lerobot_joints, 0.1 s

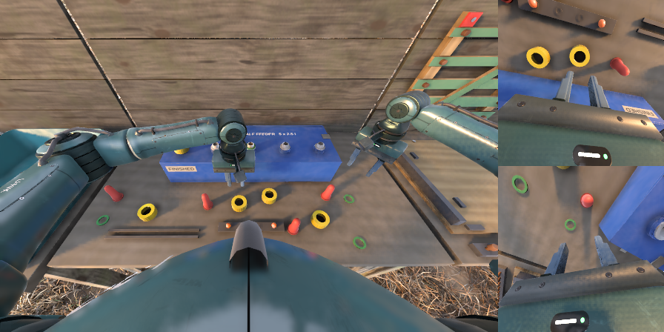R joints 65 63 -65 96 80 -93 78, 465 -361 154, 1 1 -100, 74 67 1, 51. L joints 74 22 -83 100 75 -94 77, 423 41 131, 1 1 -100, -1 100 1, 30. Torso joints 428. Base. Head 0 48. Camera 108 0 554, 67 0 -74, 0 -100 0
{"right_j1.pos": 65.4, "right_j2.pos": 63.1, "right_j3.pos": -65.0, "right_j4.pos": 96.3, "right_j5.pos": 79.8, "right_j6.pos": -93.2, "right_j7.pos": 78.1, "right_grip.pos": 46, "left_j1.pos": 74.4, "left_j2.pos": 22.0, "left_j3.pos": -83.1, "left_j4.pos": 100.3, "left_j5.pos": 75.1, "left_j6.pos": -93.7, "left_j7.pos": 77.3, "left_grip.pos": 27, "t1.pos": 427.8, "forward.pos": 0.0, "left.pos": 0.0, "turn_left.pos": 0.0, "pan.pos": -0.1, "tilt.pos": 47.9}

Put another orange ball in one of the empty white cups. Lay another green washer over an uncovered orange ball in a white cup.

{"right_j1.pos": 62.6, "right_j2.pos": 66.5, "right_j3.pos": -68.6, "right_j4.pos": 97.5, "right_j5.pos": 79.6, "right_j6.pos": -87.3, "right_j7.pos": 73.9, "right_grip.pos": 46, "left_j1.pos": 71.2, "left_j2.pos": 26.0, "left_j3.pos": -84.8, "left_j4.pos": 110.3, "left_j5.pos": 72.6, "left_j6.pos": -93.3, "left_j7.pos": 83.4, "left_grip.pos": 27, "t1.pos": 428.5, "forward.pos": 0.0, "left.pos": 0.0, "turn_left.pos": 0.0, "pan.pos": 0.0, "tilt.pos": 47.7}
